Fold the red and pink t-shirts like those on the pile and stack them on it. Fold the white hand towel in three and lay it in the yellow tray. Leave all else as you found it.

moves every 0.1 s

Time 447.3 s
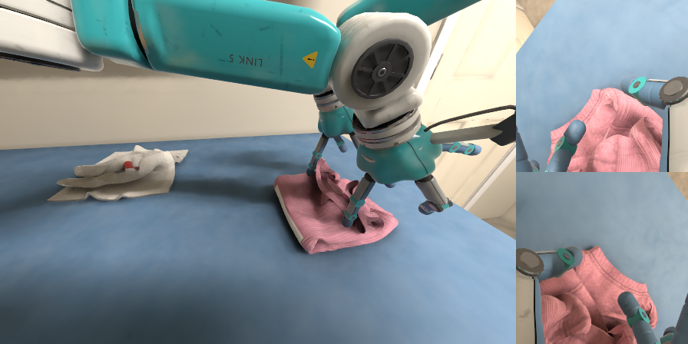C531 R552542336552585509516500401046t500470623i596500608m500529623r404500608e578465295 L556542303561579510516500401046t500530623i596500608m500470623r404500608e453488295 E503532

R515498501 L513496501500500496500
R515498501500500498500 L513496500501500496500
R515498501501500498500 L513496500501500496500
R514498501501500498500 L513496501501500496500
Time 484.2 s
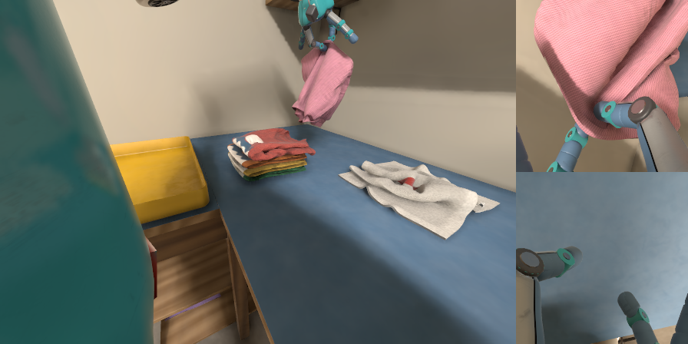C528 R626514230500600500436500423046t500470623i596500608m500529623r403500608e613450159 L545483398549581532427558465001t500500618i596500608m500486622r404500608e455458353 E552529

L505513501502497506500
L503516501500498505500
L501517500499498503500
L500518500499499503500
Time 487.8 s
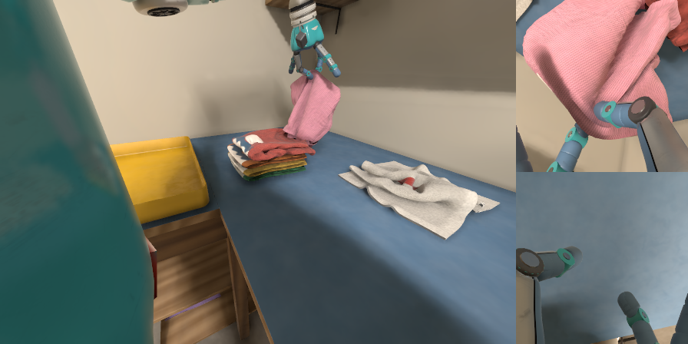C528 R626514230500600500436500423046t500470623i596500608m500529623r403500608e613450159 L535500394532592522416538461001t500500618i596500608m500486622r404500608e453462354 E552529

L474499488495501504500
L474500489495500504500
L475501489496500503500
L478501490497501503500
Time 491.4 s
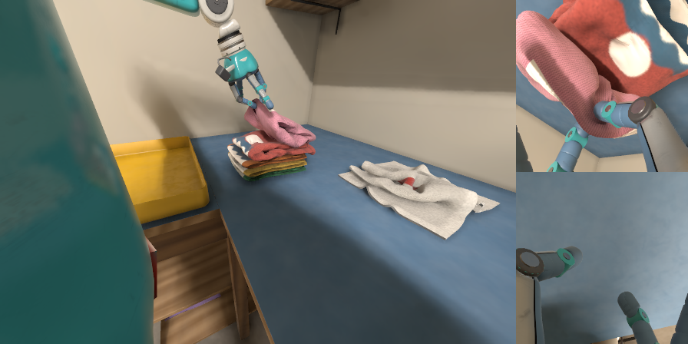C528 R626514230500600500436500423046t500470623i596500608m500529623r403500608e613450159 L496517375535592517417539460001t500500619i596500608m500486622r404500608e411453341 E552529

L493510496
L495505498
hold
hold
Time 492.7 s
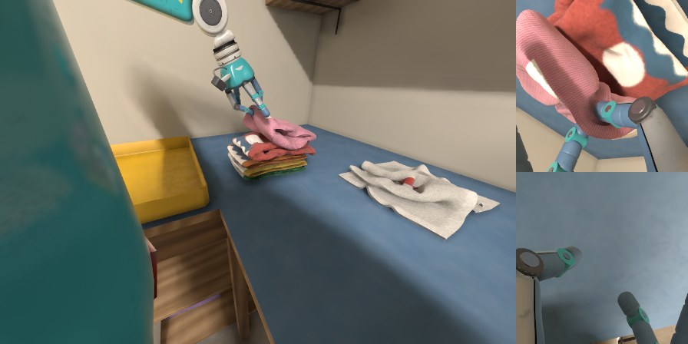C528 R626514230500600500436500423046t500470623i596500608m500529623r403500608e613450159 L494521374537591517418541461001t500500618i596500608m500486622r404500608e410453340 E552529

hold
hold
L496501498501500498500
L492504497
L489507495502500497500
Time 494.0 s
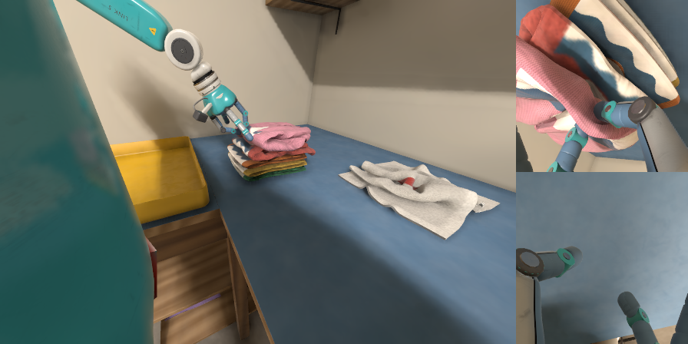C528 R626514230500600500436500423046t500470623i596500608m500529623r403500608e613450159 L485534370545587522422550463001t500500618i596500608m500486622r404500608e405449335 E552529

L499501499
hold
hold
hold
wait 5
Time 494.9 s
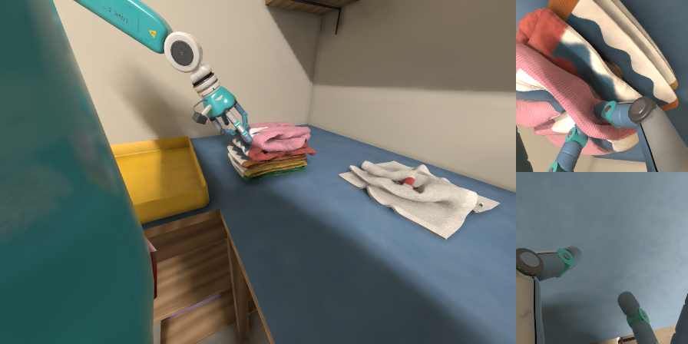C528 R626514230500600500436500423046t500470623i596500608m500529623r403500608e613450159 L484535370545587522422550463001t500500618i596500608m500486622r404500608e405449335 E552529

hold
L499499500500500499500
hold
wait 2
L499498500
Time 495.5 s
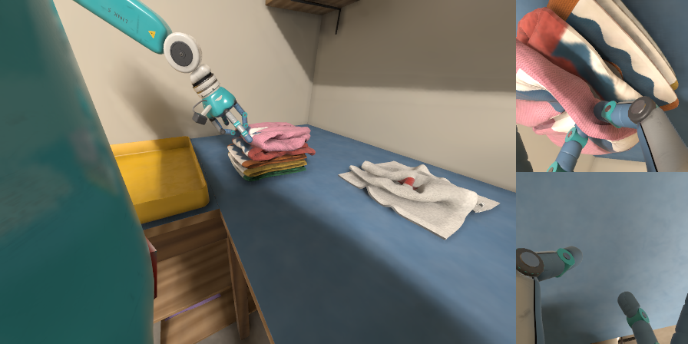C528 R626514230500600500436500423046t500470623i596500608m500529623r403500608e613450159 L484535370546586522422551463001t500500618i596500608m500486622r404500608e404449335 E552529

Le504496500
hold
L498500499
hold
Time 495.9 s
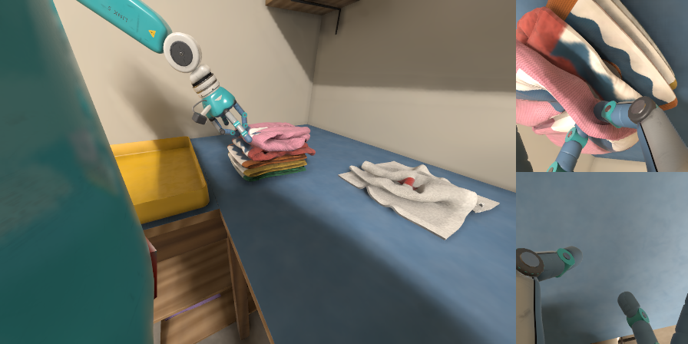C528 R626514230500600500436500423046t500470623i596500608m500529623r403500608e613450159 L484535370545586521422550463001t500500618i596500608m500486622r404500608e405448335 E552529

L499498500e504494499
L499498500e504493499
L499499499500499500500e506492500
L499498500e507492500
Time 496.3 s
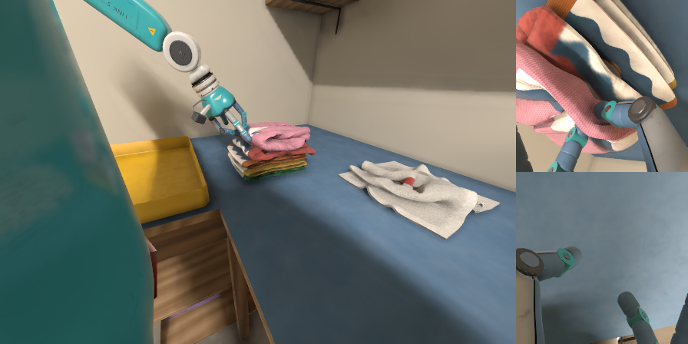C528 R626514230500600500436500423046t500470623i596500608m500529623r403500608e613450160 L485534370545586522422550463001t500500618i596500608m500486622r404500608e407446335 E552529

Le507489499
L499498500e511487499
L499498500e515483499
Le519481499
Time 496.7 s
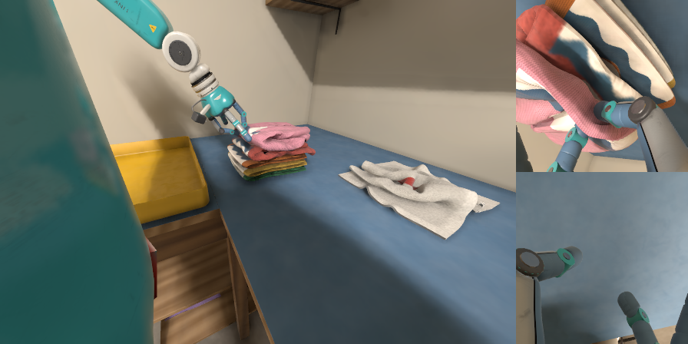C528 R626514230500600500436500423046t500470623i596500608m500529623r403500608e613450160 L484534370545586522422550463001t500500618i596500608m500486622r404500608e412440334 E552529

Le521481499
Le520484499
L499498500501500499500
L499498500501500498500
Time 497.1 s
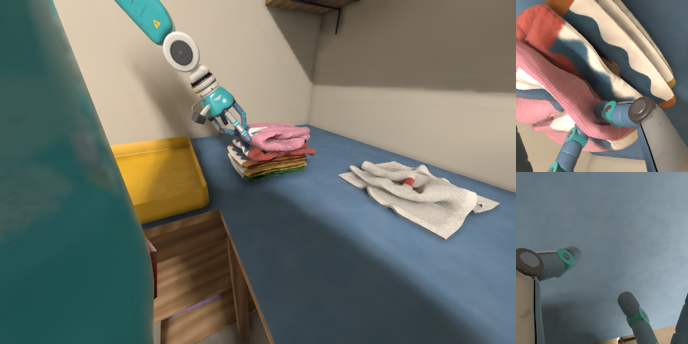C528 R626515230500600500436500423046t500470623i596500608m500529623r403500608e613450159 L485535370546586522422550463001t500500618i596500608m500486622r404500608e420433334 E552529

R499499500 L499499499501500497500
L499499500502500496500e519489498
L500499500503500495500e529485498
L501500499503500493500
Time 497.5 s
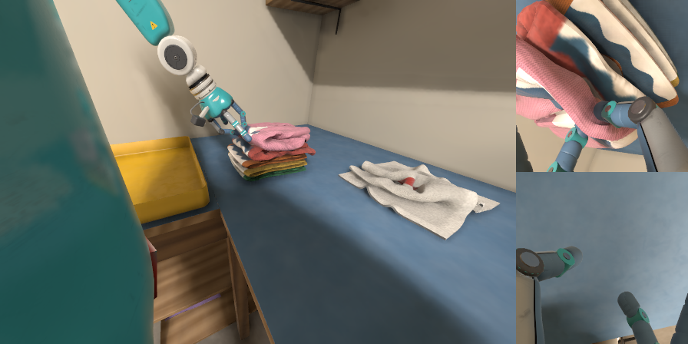C528 R626515230500600500436500423046t500470623i596500608m500529623r403500608e613450160 L485535370551583524425556464001t500500618i596500608m500486622r404500608e427429333 E552529

L500500500504500492500e520496501
L499500501504500491500e513500503
L501500502504500491500e513502504
L504500502504500492500e518504505
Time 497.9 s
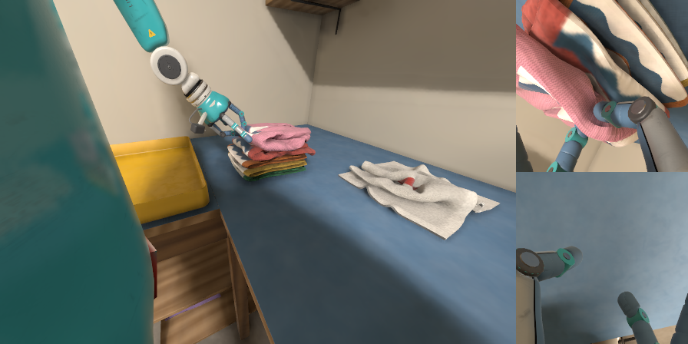C528 R626514230500600500436500423046t500470623i596500608m500529623r403500608e613450160 L486535371561574529433567468001t500500618i596500608m500486622r404500608e434429335 E552529

L507500503504500493500e522505505
L510500505504500493500e520506506
L512501506503500494500e517508506
L512500506502500495500e513507505
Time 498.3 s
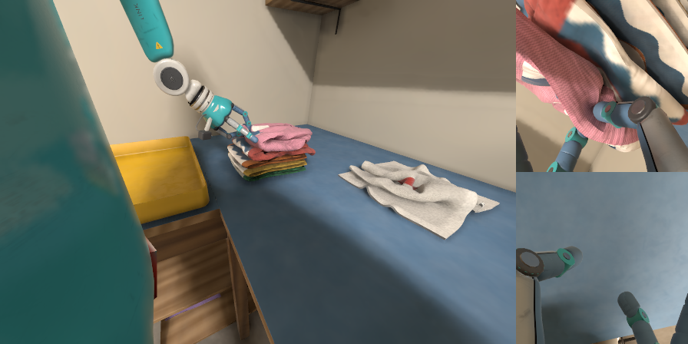C528 R626514230500600500436500423046t500470623i596500608m500529623r403500608e613450160 L490536373568566532440575472001t500500618i596500608m500486622r404500608e442431337 E552529

L510500504501500496500e509506504
Le504503502
hold
hold
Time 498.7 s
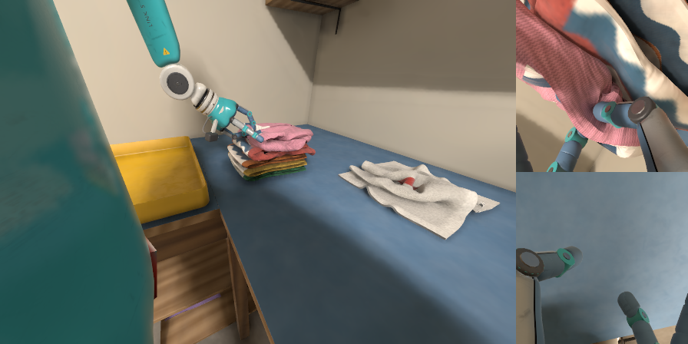C528 R626514230500600500436500423046t500470623i596500608m500529623r403500608e613450160 L493536374570564533443577472001t500500618i596500608m500486622r404500608e444433338 E552529

hold
hold
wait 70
Lt500514504m500495502
L500498500t500529505m500488502
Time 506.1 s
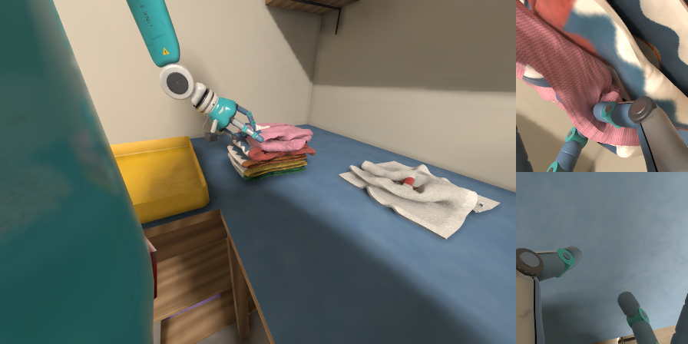C528 R626514230500600500436500423046t500470623i596500608m500529623r403500608e613450160 L493536374570564533443577472001t500500618i596500608m500486622r404500608e444432338 E552529

Lt500535505m500485502
Lt500518502m500491501
Lt500502500m500497500
Lt500497500m500501500
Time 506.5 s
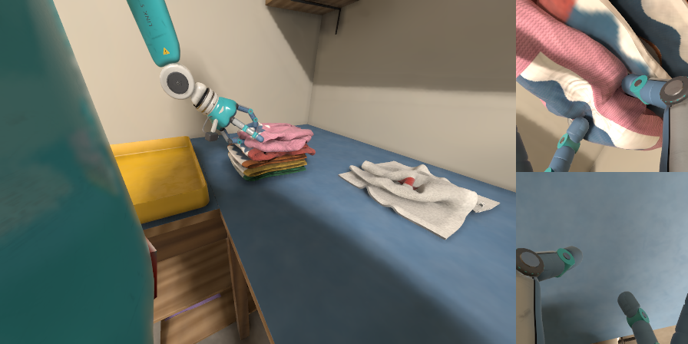C528 R626514230500600500436500423046t500470623i596500608m500529623r403500608e613450160 L493536374570564533443577472042t500529623i596500608m500474624r404500608e444432338 E552529

Lt500492497i498500502m500513495r502500502
Lt500485494i496500503m500524489r505500504
Lt500484493i495500504m500524488r505500504
L499498500t500503502i499500501m500491503r500500501
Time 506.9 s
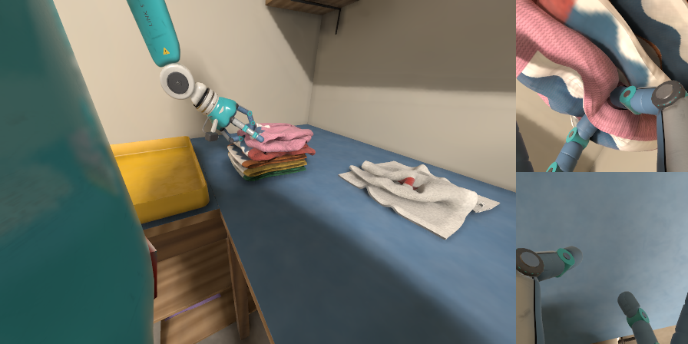C528 R626514230500600500436500423046t500470623i596500608m500529623r403500608e613450160 L493536374570564533443577472009t500515618i593500611m500493616r407500611e444432338 E552529

L499497500i503500497r497500497
Lt500510505i504500497m500481508r496500497
L499497499
L497495498500500501500e495496498
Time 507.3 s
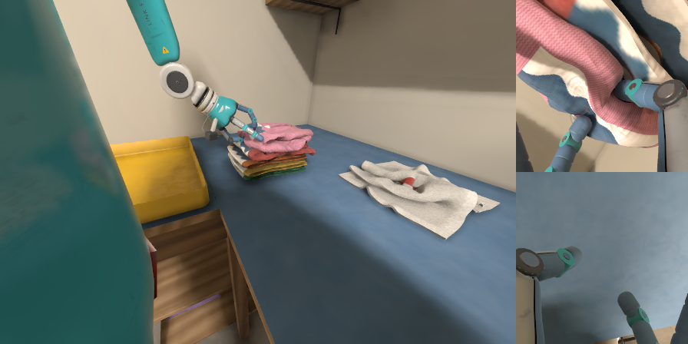C528 R626514230500600500436500423046t500470623i596500608m500529623r403500608e613450160 L493535374570564533443577472034t500524623i596500608m500477623r403500608e444432337 E552529

L493493496e491494496
L489491494500500501500e488492494
L486490493500500502500e485490493
L486488493e481490492
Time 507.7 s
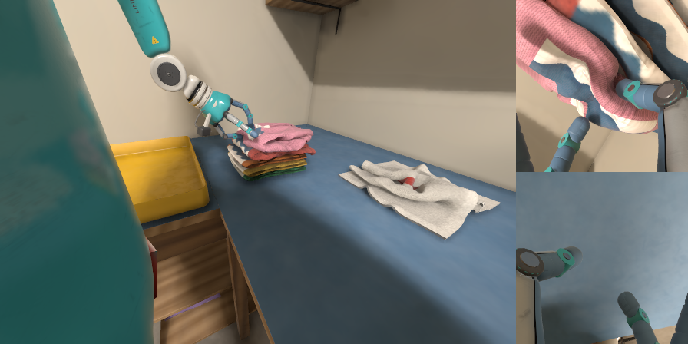C528 R626514230500600500436500423046t500470623i596500608m500529623r403500608e613450160 L488532372568565533441576472036t500525623i596500608m500475623r403500608e439428335 E552529

L486487493499500501500e480489490
L489486495499500501500e481489489
L493484496500500502500e483490488
L498482498500500501500e484490488
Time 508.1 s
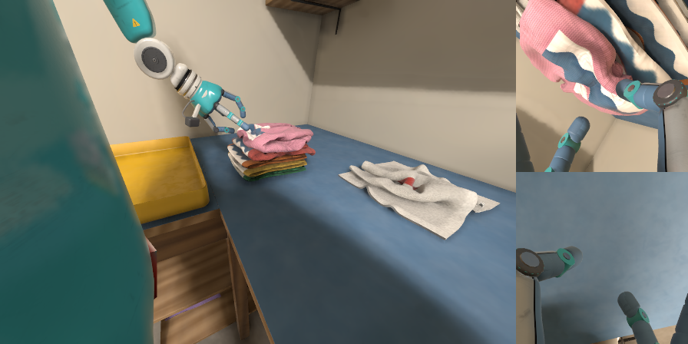C528 R626514230500600500436500423046t500470623i596500608m500529623r403500608e613450160 L484527370567567533440575472036t500525623i596500608m500475623r403500608e431424330 E552529

L502480500e485491488
L505478502e485492488
L505479502e487493489
L503487501e493496494
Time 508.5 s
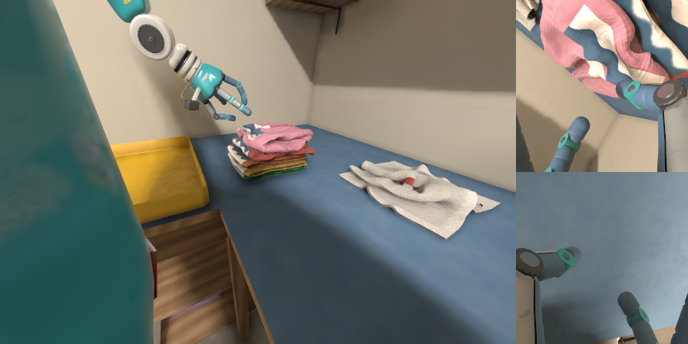C528 R626514230500600500436500423046t500470623i596500608m500529623r403500608e613450160 L485518371567567533439574471036t500525623i596500608m500475623r403500608e425420325 E552529

hold
hold
L503494504499497502500e497499498
L506489507498494505500e496498496
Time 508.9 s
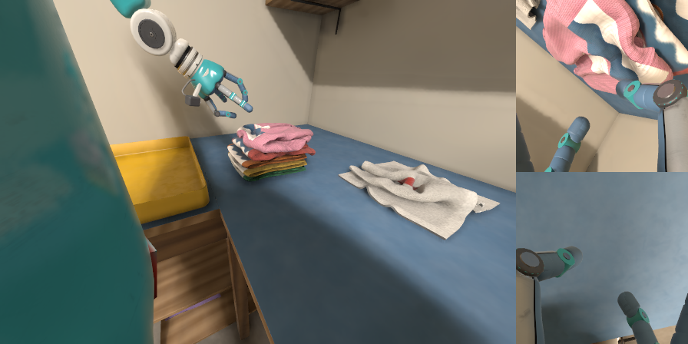C528 R626515230500600500436500423046t500470623i596500608m500529623r403500608e613450160 L486516371565568533439573470036t500525623i596500608m500475623r403500608e424420324 E552529

L508487508497493506500
L508488508497492506500
L509488508498492505500
L509489506498493505500
